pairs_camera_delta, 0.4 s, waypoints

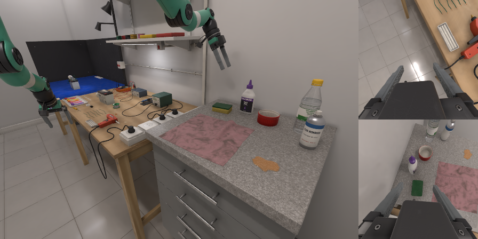R 229 -265 821, 42 90 15, -55 38 -74, 80. L -618 21 867, -12 68 72, 91 -21 35, 80. Base. Camera 1236, -4 -90 -43

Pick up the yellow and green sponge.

R: position x=+4 y=+94 z=+45 rotation rx=+0.1 ry=+0.0 rz=+0.0 | L: position x=+4 y=+94 z=+45 | base forward=+0 left=+0 turn_left=+0.0
